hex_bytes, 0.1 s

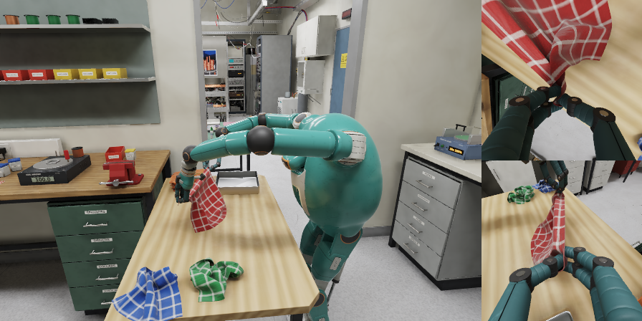R -169 491 1310, -25 64 -72, -95 0 32, 0, tips 0 -1 141, 12 6 145, -12 3 143. L -261 524 1041, -31 93 22, 46 34 -82, 0, tips 0 3 141, 12 -7 145, -12 -4 144. Base. Camera 668, -1 32 95, 100 2 0

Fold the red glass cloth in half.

800800800800800800FFF800800800800800800800800800800800800800800800FFF800800800800800800800800800800800800
